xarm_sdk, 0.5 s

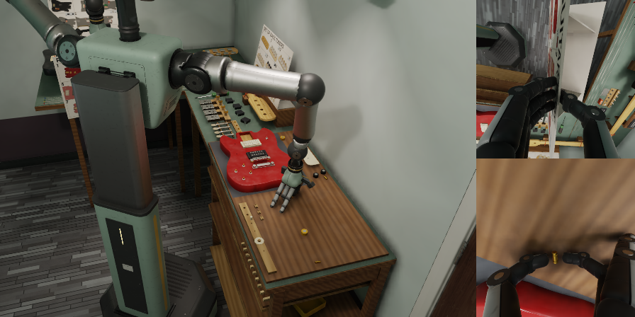R 219 -552 12, -1 1 -100, -93 36 1, 18, tips 0 -19 129, 23 99 132, 0 17 130, -23 99 132. L 434 413 402, 5 5 -100, 72 69 8, 0, tips 0 9 144, 23 -6 146, 0 -6 146, -23 -6 145. Base. Camera -1059 -747 1122, 77 26 -59, 33 -94 2
right.set_servo_cartesian([218.9, -552.3, 12.1, 179.2, 0.2, -111.0])
right.set_gripper_position(122)
right.move_thumb(0.0, -18.8, 128.6)
right.move_index(23.0, 99.3, 132.1)
right.move_middle(0.0, 17.0, 130.2)
right.move_ring(-23.0, 99.3, 132.1)
left.set_servo_cartesian([433.5, 412.9, 401.9, 175.7, 0.1, 134.2])
left.set_gripper_position(0)
left.move_thumb(0.0, 9.1, 143.7)
left.move_index(23.0, -6.3, 145.7)
left.move_middle(0.0, -6.1, 145.6)
left.move_ring(-23.0, -5.9, 145.5)
base.move(0.0, 0.0, 0.0)

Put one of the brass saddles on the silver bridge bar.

right.set_servo_cartesian([218.5, -551.8, 10.7, 179.2, 0.2, -111.0])
right.set_gripper_position(71)
right.move_thumb(0.0, -14.8, 128.5)
right.move_index(23.0, 102.9, 128.6)
right.move_middle(0.0, 13.0, 130.2)
right.move_ring(-23.0, 103.3, 129.1)
left.set_servo_cartesian([433.4, 412.8, 402.7, 175.6, 0.1, 134.2])
left.move_thumb(0.0, -12.7, 130.9)
left.move_index(23.0, 7.0, 138.7)
left.move_middle(0.0, 6.9, 138.7)
left.move_ring(-23.0, 9.0, 137.6)
base.move(-0.1, 0.0, 0.0)
